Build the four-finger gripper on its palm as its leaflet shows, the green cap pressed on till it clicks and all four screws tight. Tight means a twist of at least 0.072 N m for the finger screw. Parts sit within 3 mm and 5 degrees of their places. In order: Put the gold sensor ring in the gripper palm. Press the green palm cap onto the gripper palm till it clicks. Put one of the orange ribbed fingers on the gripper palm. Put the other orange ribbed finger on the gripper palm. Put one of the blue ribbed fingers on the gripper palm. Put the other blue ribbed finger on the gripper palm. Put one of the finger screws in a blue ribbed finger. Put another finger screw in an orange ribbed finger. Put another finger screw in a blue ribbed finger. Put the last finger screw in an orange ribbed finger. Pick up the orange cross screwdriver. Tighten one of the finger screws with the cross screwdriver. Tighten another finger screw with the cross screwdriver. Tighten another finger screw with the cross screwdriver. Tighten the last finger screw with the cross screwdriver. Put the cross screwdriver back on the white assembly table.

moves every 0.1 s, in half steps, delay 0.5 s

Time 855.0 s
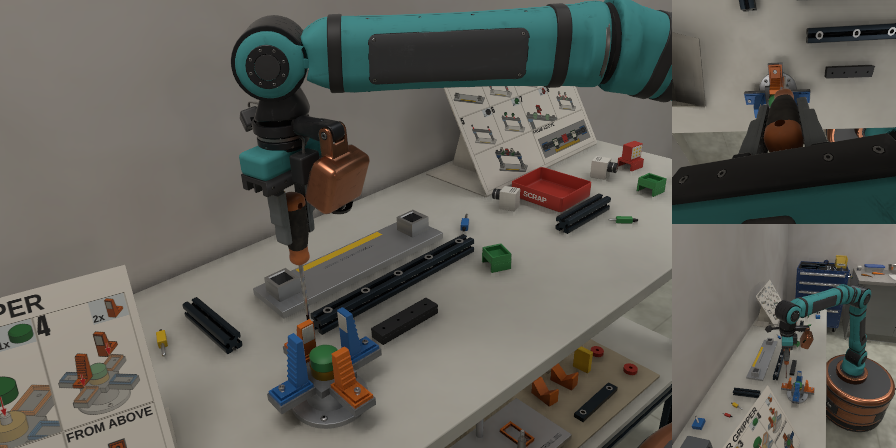C528 R475598427499600500553500585031

hold
hold
R502502501
R502506501
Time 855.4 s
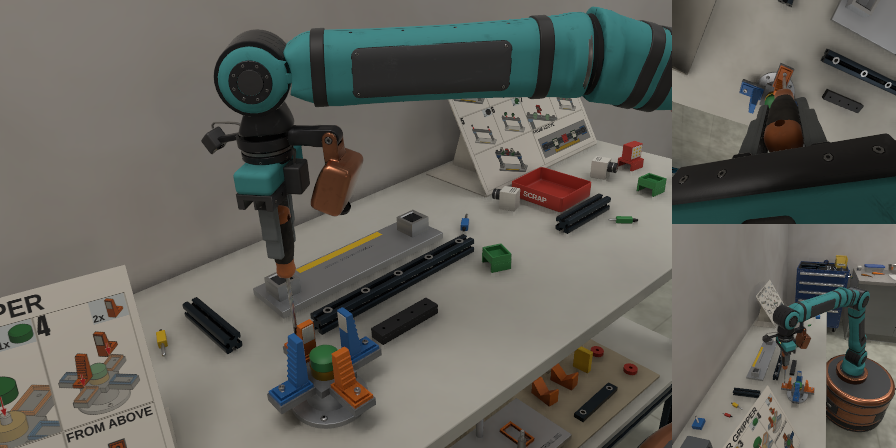C528 R472600425500600500529500596031

R502508501
R502508501
R504508501
R504508501500506500500
R502504501500544500500
R502502499500588500500
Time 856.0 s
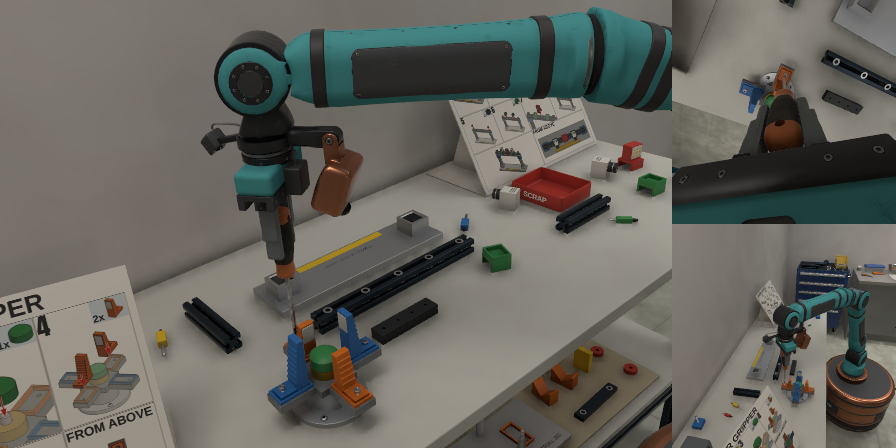C528 R472601426500600500528500596031

R500502500499624498500
R503502501500640500500
R503502500500648500500
R504502501500650500500
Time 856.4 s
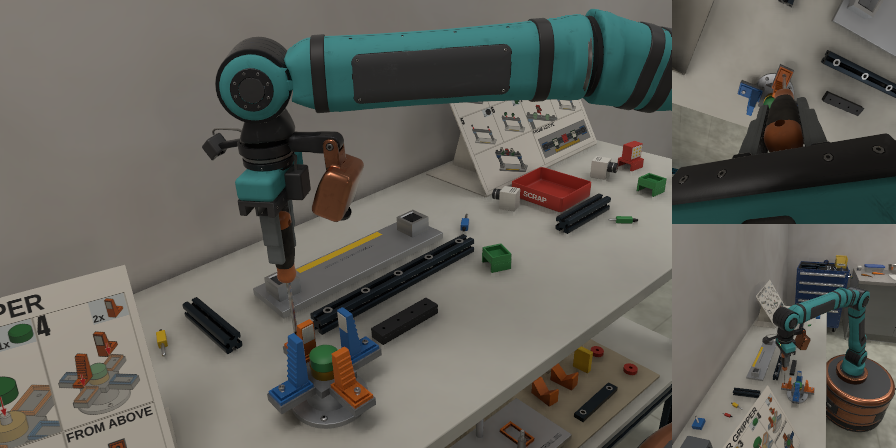C528 R472602426499600500530500595031

R504502500500650500500
R504502499500650500500
R504502501500650502500
R504500500500650500500
